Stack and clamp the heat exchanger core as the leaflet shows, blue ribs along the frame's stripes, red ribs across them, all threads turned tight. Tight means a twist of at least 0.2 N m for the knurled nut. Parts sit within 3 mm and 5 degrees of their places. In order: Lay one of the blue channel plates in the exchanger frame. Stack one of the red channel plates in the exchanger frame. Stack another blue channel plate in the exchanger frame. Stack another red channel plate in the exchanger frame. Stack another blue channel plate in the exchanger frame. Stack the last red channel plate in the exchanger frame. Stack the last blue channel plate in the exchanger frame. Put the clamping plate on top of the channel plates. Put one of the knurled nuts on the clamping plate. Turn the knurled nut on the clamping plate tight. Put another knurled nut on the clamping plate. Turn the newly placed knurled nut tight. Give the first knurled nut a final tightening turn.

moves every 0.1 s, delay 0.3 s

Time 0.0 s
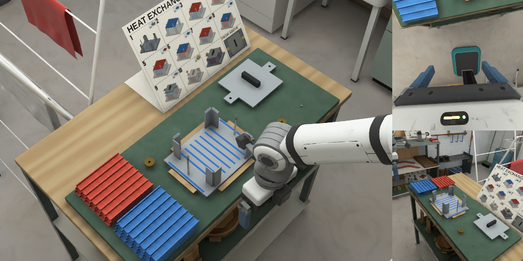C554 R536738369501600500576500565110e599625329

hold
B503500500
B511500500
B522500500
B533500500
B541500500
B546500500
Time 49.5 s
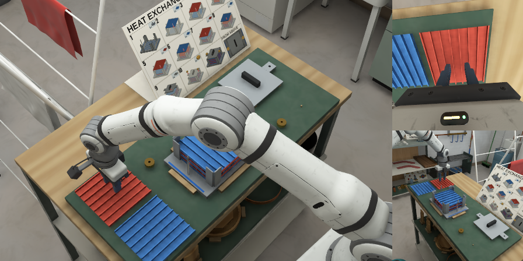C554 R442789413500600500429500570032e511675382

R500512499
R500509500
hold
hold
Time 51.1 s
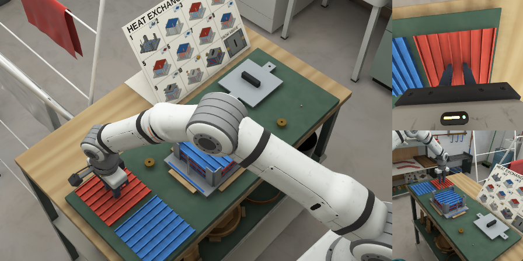C554 R441795412500600500429500570024e509679383

R517451507
R528455511
R537463515
R544472519
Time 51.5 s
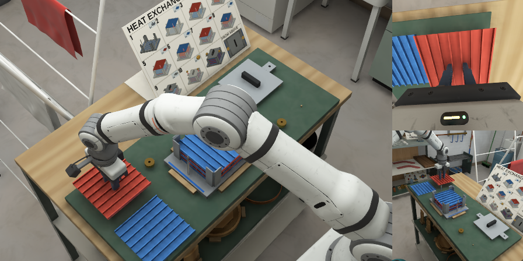C554 R443782413500600500429500571024e513671381

R548481521
R550488522
R551494522
R551498522
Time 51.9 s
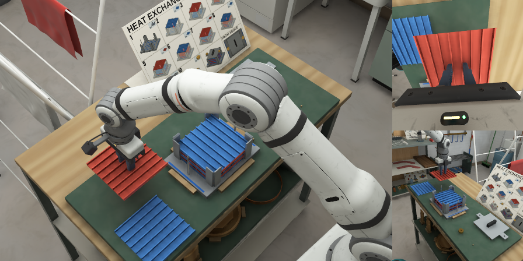C554 R456767418499600500429500571024e525657382

R552500522
R552500522
R552500522
R550501522501500499500
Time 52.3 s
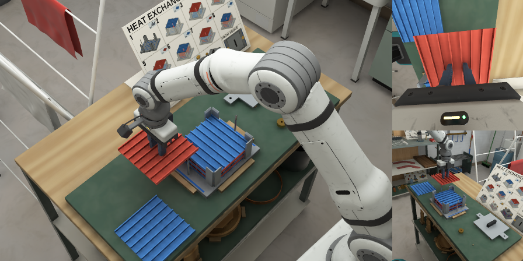C554 R479764428499600499429500570024e540647385

R547501521
R539500517
R528499512
R516500506
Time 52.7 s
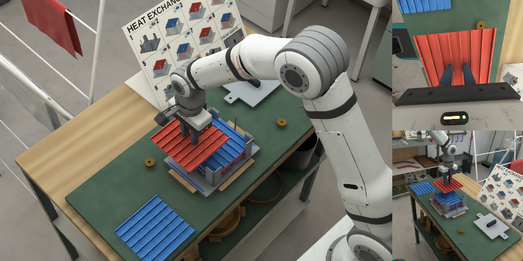C554 R497764435499600500429500570024e548643388

hold
hold
R500499500
hold
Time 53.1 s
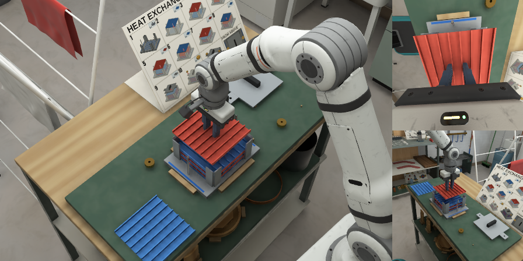C554 R510764441500600500429500570024e554641390

hold
hold
R500507499
R500515499
R501525500
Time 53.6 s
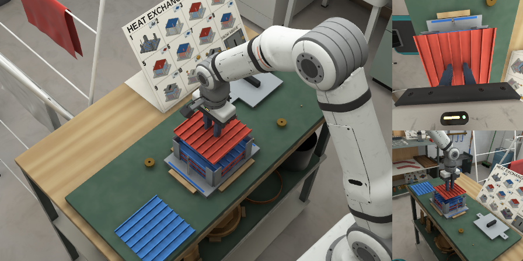C554 R510764441500600500429500570024e554641390

R500530500
R500526500
R500517500
R501507500
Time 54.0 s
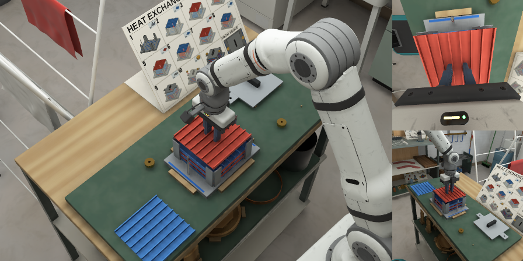C554 R510773441500600500429500570024e550645393

hold
hold
hold
R500500500500500500510
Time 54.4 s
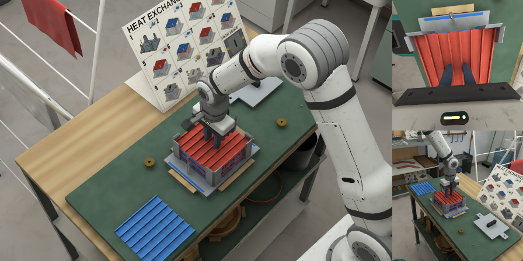C554 R510778441500600500429500571024e549647395

R500500500500500500508
hold
hold
R500496499
R500489500
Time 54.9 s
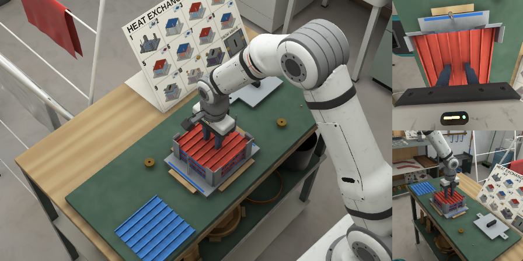C554 R510778441500600500429500571032e549647396

R496480494
R489472483
R481472469
R474478459
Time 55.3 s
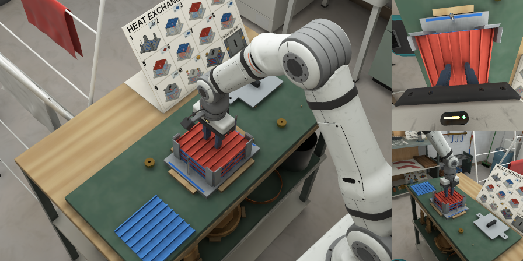C554 R510775440500600500429500571032e549646395

R470487452
R468494450
R467497449
R468500449
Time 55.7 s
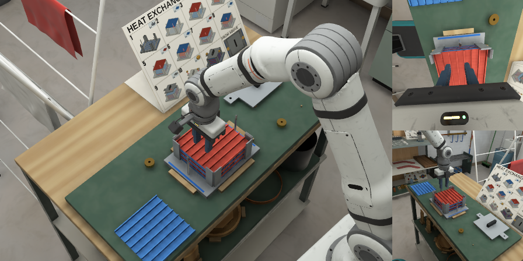C554 R500765425500600500429500571032e549640382

R468503449
R468508450
R469516452
R471525456
